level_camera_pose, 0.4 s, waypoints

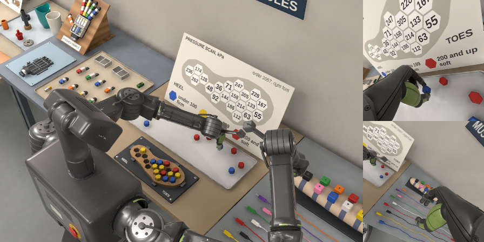R 230 1014 768, -15 98 -11, 70 18 69, 38, tips 15 21 124, 24 73 125, 6 73 125, -10 40 66, -21 39 59. L 96 1331 1174, -1 100 0, -24 -1 -97, 7, tips 15 -31 124, 15 -62 126, 6 -43 70, -10 -40 62, -21 -39 56. Base. Camera 1373, -3 71 70, 100 4 0
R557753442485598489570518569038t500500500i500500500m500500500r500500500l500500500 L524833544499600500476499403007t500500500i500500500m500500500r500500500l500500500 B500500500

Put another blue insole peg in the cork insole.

Ri500501500 L510827540499600500486500401000t500495499i500504499m500500499r500499499l500499498
